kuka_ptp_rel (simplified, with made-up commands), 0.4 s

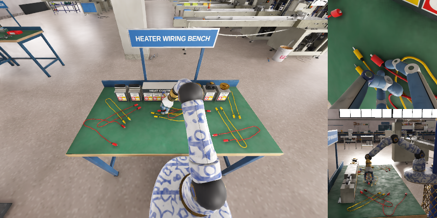R joints -10 53 -8 79 43 54 68, 613 167 16, 0 46 -89, 1 -89 -46, 25, tips 0 28 102, 13 8 145, -18 6 146. Torso joints 539. Base. Head 0 49. Camera 16 150 711, 66 0 -75, 0 -100 0

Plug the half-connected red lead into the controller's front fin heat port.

PTP_REL {A1 0.06, A2 0.10, A3 0.07, A4 0.10, A5 0.06, A6 -0.17, A7 -0.16}
GRIP(26.8)
SET_index({index_x 3.0, index_y 3.6, index_z 1.2})
SET_middle({middle_x 5.1, middle_y 4.2, middle_z -0.2})
